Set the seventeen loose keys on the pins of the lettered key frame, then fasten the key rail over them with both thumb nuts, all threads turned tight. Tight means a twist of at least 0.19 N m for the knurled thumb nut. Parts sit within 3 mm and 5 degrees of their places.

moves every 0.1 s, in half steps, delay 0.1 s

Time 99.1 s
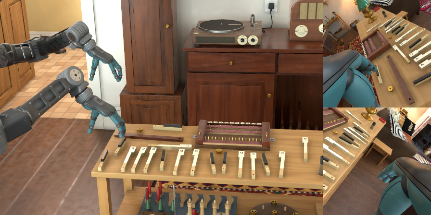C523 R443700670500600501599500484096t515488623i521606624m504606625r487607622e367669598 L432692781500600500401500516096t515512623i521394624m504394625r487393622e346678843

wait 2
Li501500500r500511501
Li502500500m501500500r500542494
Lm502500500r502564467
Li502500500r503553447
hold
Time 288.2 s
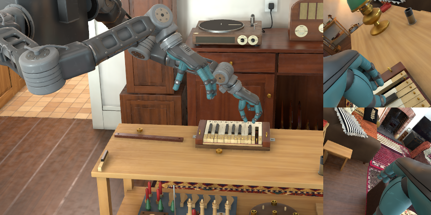C523 R517640608500600501587500451096t515488623i521606624m504606625r487607622e421609567 L579731751503600501401503516016t515469624i524438625m506437626r490460566e472659785

B457485546
B453485550
B457488545
B470492531
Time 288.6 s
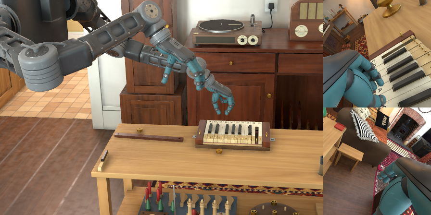C523 R507641630500600501593501464096t515488623i521606624m504606625r487607622e418609575 L547731780502600502400502502016t515469624i524438625m506437626r490460566e437659798

B487497514
hold
hold
hold
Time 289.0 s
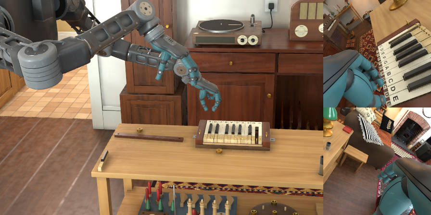C523 R505640633500600501594500466096t515488623i521606624m504606625r487607622e418609577 L542731785503600502400503499016t515469624i524438625m506437626r490460566e430659801

hold
hold
hold
hold
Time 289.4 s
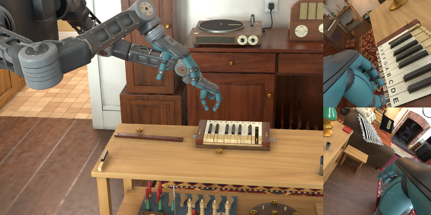C523 R505640633500600501594500466096t515488623i521606624m504606625r487607622e418609577 L542731785503600502400503499016t515469624i524438625m506437626r490460566e431659800

L496500499t500501500i500498500m500499500
L484498490
L466498479
L440502461500502500500
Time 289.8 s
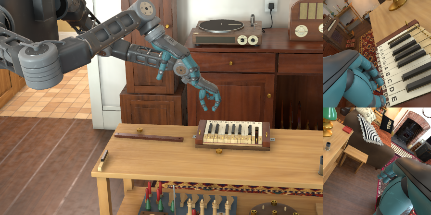C523 R505640633500600501594500466096t515488623i521606624m504606625r487607622e418609577 L540731783503600502400503499018t515470624i524436625m506437626r490460566e430659801

L418504449499504502500
L408504442
L406504440498504501500
L405502439
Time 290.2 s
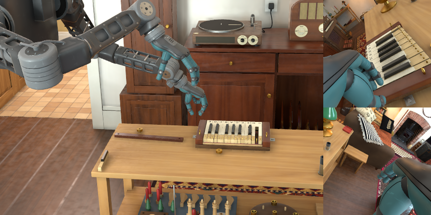C523 R505641633500600501594500466096t515488623i521606624m504606625r487607622e418609577 L524731773502600502400502501019t515470624i524436625m506436626r490460566e418661803

L403502439
L405502439499502502500
L405504437499504502500
L406504440499504502500
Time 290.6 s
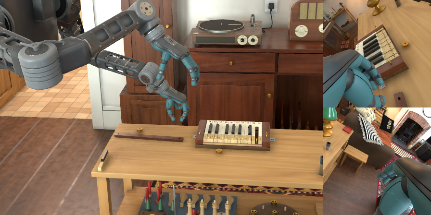C523 R505641633500600501594500466096t515488623i521606624m504606625r487607622e418609577 L504732761502600501400502503019t515470624i524436625m506436626r490460566e402663803

L405502439500504500500
L405502439500504500500
L405502439498504501500
L406502440e432494477
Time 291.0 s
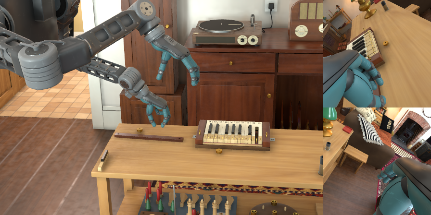C523 R505641633500600501594500466096t515488623i521606624m504606625r487607622e418609577 L484732748502600501400501506019t515470624i524436625m506436626r490460566e386664798

L406502440499502502500e433490474
L405502439499504502500
L405502439
L406504440
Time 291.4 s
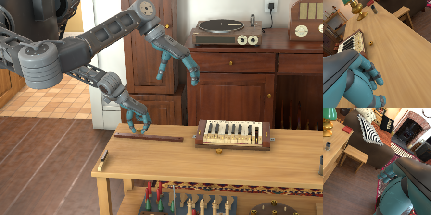C523 R505640633500600501594500466096t515488623i521606624m504606625r487607622e418609577 L464732736500600500400500508019t515470624i524436625m506436626r490460566e371662793

L405504439500502500500
L405502439500504500500e446474479
L406506442499504502500e468476497
L417522447e488488507
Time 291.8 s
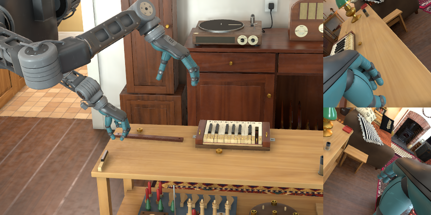C523 R505641633500600501594500466096t515488623i521606624m504606625r487607622e418609577 L444733723501600501401500510019t515470624i524436625m506436626r490460566e357658785

L428540454498502501500e489496493
L454546471e495504488
L477540486e507510496
L497524497e515510504
